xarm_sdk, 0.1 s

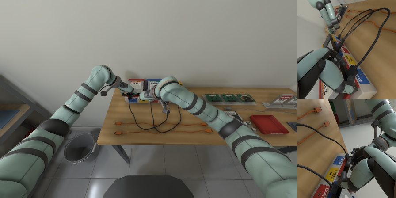R 510 8 948, 50 -8 -86, 14 99 -1, 7, tips 14 25 91, 15 53 91, 5 36 63. L 575 114 911, 22 -1 -98, 0 100 -1, 19, tips 14 -17 91, 14 -60 92, 5 -37 54. Base. Head 0 40. Camera 155 0 1349, 67 0 -74, 0 -100 0
right.set_servo_cartesian([509.5, 8.1, 947.9, -179.7, 30.2, 172.1])
right.set_gripper_position(73)
right.move_thumb(14.2, 25.2, 90.7)
right.move_index(14.7, 53.2, 91.3)
right.move_middle(5.5, 36.3, 62.7)
left.set_servo_cartesian([574.9, 114.2, 910.6, -179.5, 12.8, 179.8])
left.set_gripper_position(200)
left.move_thumb(13.7, -17.0, 91.0)
left.move_index(14.0, -60.3, 91.8)
left.move_middle(5.3, -36.8, 54.3)
base.move(0.0, 0.0, 0.0)
head.move(0.0, 39.6)

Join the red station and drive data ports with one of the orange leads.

right.set_servo_cartesian([509.5, 8.3, 948.0, -179.7, 29.9, 171.9])
right.move_thumb(14.4, 24.3, 90.8)
right.move_index(14.7, 53.3, 91.7)
right.move_middle(5.5, 36.3, 62.8)
left.set_servo_cartesian([566.1, 124.8, 932.0, -179.5, 14.5, 180.6])
left.set_gripper_position(211)
left.move_thumb(13.4, -15.8, 90.9)
left.move_index(13.8, -61.9, 91.8)
left.move_middle(5.3, -36.3, 60.3)
